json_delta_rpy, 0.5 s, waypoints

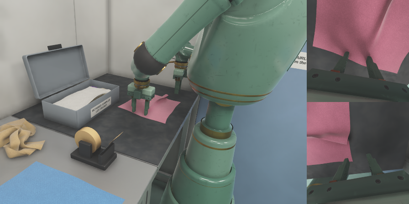R 214 -255 56, -1 0 -100, 1 -100 0, 48. L 333 -19 13, 0 -2 -100, -100 7 0, 48. Base. Camera 57 779 455, 24 -88 -42, -95 -30 9

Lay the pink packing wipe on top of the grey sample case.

{"right": {"position": {"x": 0.3, "y": 0.7, "z": 0.2}, "rotation": {"roll": -0.1, "pitch": 0.0, "yaw": 0.0}}, "left": {"position": {"x": 4.2, "y": 66.7, "z": -3.3}, "rotation": {"roll": 0.5, "pitch": -0.1, "yaw": -0.2}}}
